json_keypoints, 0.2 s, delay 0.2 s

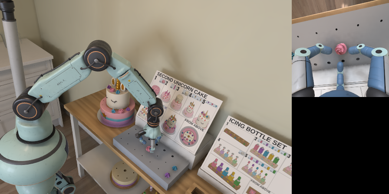R 491 -212 34, 0 0 -100, 34 94 0, 46, tips 0 -31 133, 27 15 133, -27 15 133. Base. Camera 63 -872 845, 41 73 -54, 89 -44 8
{"arm": {"points": [491.7, -211.5, 153.8, 480.2, -242.6, 33.9, 502.8, -180.8, 33.7], "thumb": [0.0, -31.0, 132.8], "index": [26.8, 15.2, 132.9], "middle": [-26.9, 15.2, 132.7]}, "base": [0.0, 0.0, 0.000]}

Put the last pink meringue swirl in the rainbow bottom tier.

{"arm": {"points": [491.6, -211.6, 117.4, 481.1, -240.2, -2.5, 501.3, -183.3, -2.6], "thumb": [0.0, -28.4, 132.8], "index": [23.8, 13.7, 132.4], "middle": [-23.9, 13.7, 132.2]}, "base": [-0.1, 0.2, 0.000]}
